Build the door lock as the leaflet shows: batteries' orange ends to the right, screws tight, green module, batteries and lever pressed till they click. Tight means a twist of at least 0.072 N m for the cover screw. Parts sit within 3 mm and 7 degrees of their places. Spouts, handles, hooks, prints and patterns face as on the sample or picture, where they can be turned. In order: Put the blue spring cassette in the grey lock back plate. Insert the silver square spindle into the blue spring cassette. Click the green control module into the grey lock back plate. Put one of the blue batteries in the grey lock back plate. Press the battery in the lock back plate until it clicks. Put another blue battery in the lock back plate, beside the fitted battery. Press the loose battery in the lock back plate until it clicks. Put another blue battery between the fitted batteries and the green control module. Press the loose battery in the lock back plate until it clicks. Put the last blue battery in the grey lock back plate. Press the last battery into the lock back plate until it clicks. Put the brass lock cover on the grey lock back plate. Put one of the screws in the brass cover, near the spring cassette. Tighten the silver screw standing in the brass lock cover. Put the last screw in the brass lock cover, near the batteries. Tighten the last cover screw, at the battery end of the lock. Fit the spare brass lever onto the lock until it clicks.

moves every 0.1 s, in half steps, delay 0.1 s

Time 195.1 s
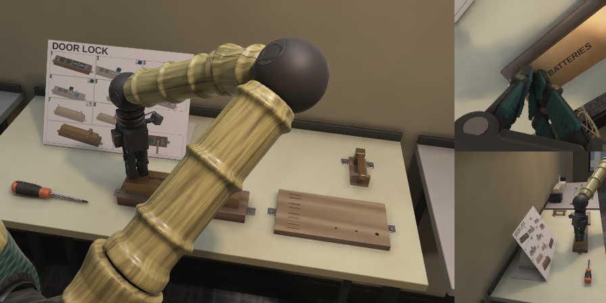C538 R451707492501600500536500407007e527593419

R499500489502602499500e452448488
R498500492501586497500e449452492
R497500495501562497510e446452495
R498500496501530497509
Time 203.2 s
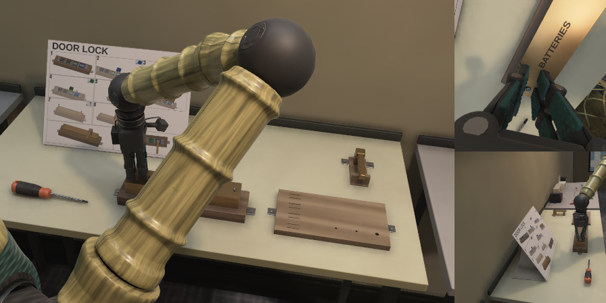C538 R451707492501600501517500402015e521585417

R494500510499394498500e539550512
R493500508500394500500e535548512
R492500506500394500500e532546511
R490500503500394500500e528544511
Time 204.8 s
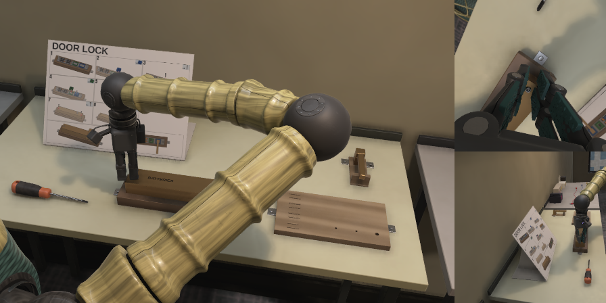C538 R445706490499600499473500596015e543621425

R505500491498398501500e513524498
R505500493497400499500e512526501
R506502495499400498500e512528501
R507500496500398500500e513526498
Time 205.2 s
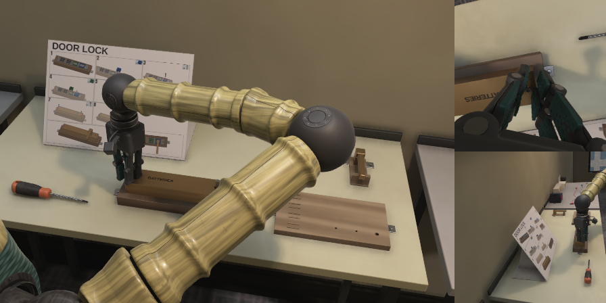C538 R446707489500600498413501550015e545627425

R508502498500398500500e513524498
R509502500500402500500e509524500
R509502500499406498500e509524500
R507502501499430498484
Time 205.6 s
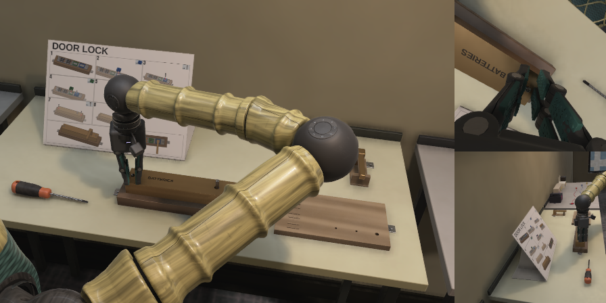C538 R448707489501600499403500477016e548632425

R503502501500468500500
R497502499500510500500
R495500498500544500500
R493500499500570500500e494486501
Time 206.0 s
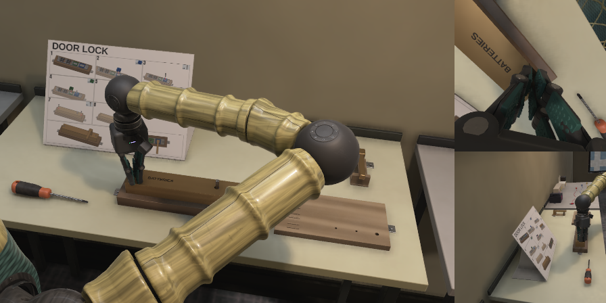C538 R449707489501600499407501464007e549634425

R491500500500590500500
R489500501501598502500e490480503
R490500503501600502500e490482503
R491500504500600500500e490478503
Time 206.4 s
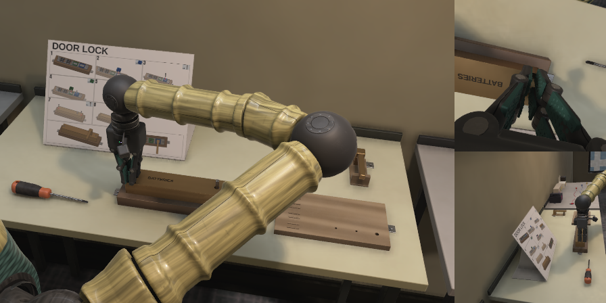C538 R447707489500600498405500531007e547630425

R492500506501600502500e489478501
R493500508501602502500e488474499
R495500509500602500500e487474500
R495500509500604500500e487474500
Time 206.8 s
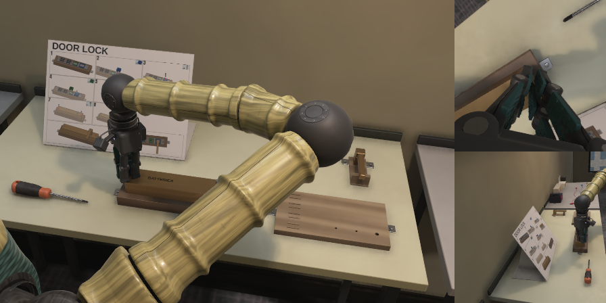C538 R445707490499600499453500588007e544624426

R498500510500606500500e487474500
R501500511500606500500e488470497
R503500510501606502500e486466494
R504500509503606501500e488468493
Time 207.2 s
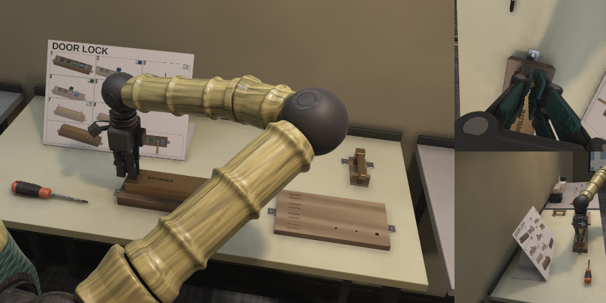C538 R445707492499600500530501595007e541618426

R506500508503608501500e488470493
R507500505503608501500e487468491
R509500505503606501500e486466489
R508500503503594501500e486468489
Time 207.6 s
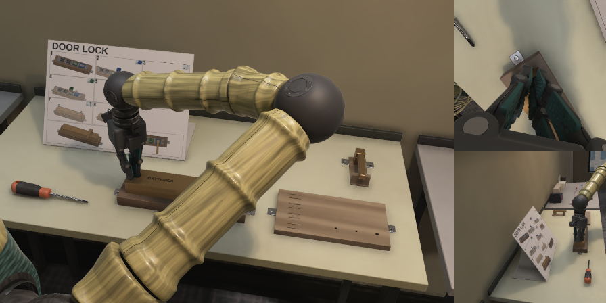C538 R447707494499600501590501545007e538611424

R507500501503580501500
R504500500502566499500e487474491
R504500498502556499500
R504500498502552499500e490480494
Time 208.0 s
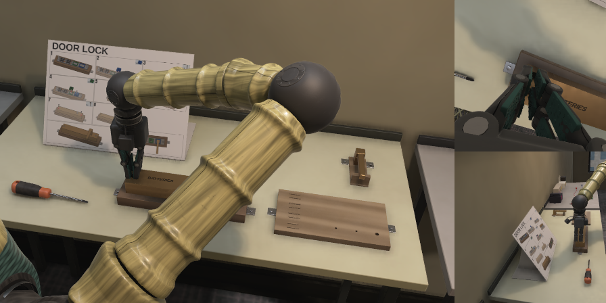C538 R448707494500600501599501489007e535605423

R504500498502550499500
R504500498502550499500e488480495
R504500498502552499500
R503500496502552499500e486478494
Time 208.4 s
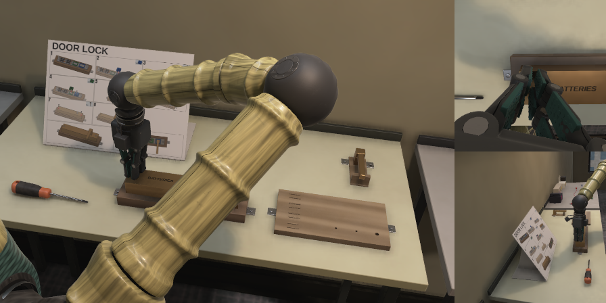C538 R449707494500600501588500453007e532601421

R503500496502550499500
R503500496502550499500
R503502496502552499500e486478494
R502502495500552500500
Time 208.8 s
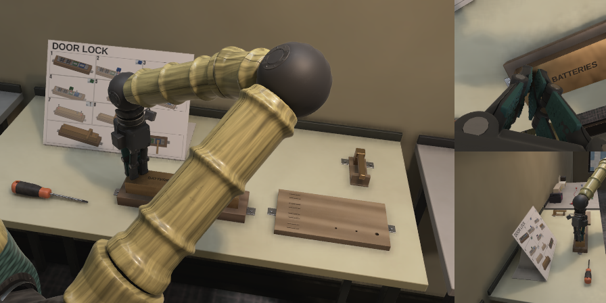C538 R450707493501600501564500423007e529595420

R502502495500550500500
R500502496502550499500e482476495
R500502496502550499500
R501502497500536500500
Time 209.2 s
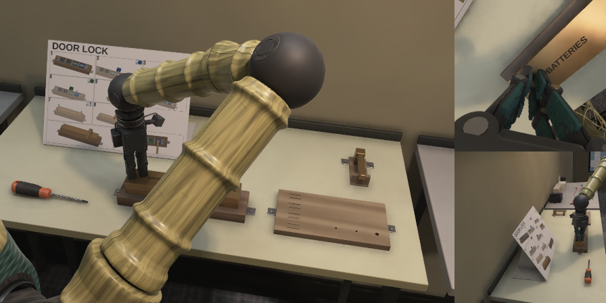C538 R451707492501600501531501405007e526591419

hold
hold
R500502500500512500500
R499502498500522500500e491492500
